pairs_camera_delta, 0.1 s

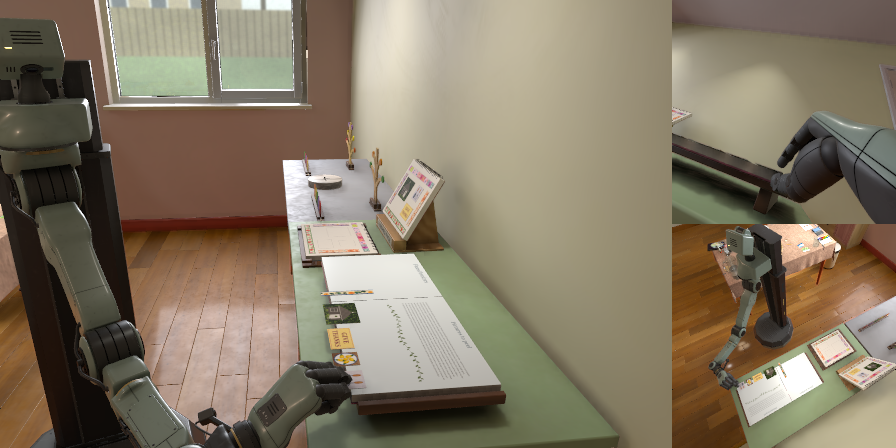R 6 273 818, 73 15 66, 41 -88 -26, 4, tips 20 38 149, 21 70 151, 8 52 90, -14 48 79. Base. Camera 559, 1 -94 -34

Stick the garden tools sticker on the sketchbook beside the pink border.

position x=+3 y=+0 z=+0 rotation rx=-0.2 ry=+0.1 rz=+0.1 grip=-4 thumb thumb_x=+0 thumb_y=+4 thumb_z=+0 index index_x=+1 index_y=-6 index_z=+0 middle middle_x=+0 middle_y=+0 middle_z=+0 ring ring_x=+0 ring_y=+0 ring_z=-1 | base forward=+0 left=+0 turn_left=+0.0
